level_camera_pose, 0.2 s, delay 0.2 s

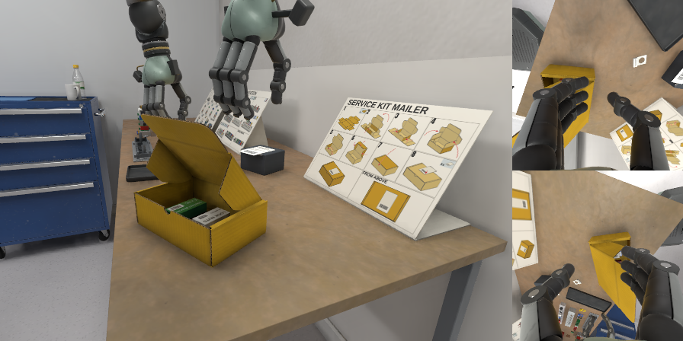R 4 29 452, 6 99 16, -69 16 -71, 71, tips 0 -45 145, 23 43 147, 0 44 146, -23 44 146. L -200 98 693, 19 98 0, 56 -10 82, 28, tips 0 24 145, 23 -22 146, 0 -22 147, -23 -22 147. Base. Camera 310, 1 31 95, 100 -3 0
R501507363506599516431516429071t500500500i500500500m500500500r500500500 L450524423519598500556490582028t500500500i500500500m500500500r500500500 B500500500

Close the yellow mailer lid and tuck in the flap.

R486508379512598513439518423072t500499500m500501500 L472534426516599501568489573029
